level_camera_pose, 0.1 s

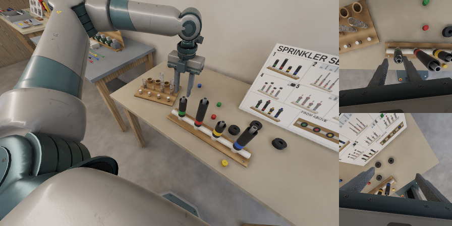R 566 151 240, 0 100 0, 9 0 -100, 128. L 59 376 441, 0 100 0, 88 0 -48, 46. Base. Camera 569, 0 77 64, 100 0 0
R641538310500600500509500400128 L515594360500600500588500452046 B500500500

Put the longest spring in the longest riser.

L509593372500600500588500452047
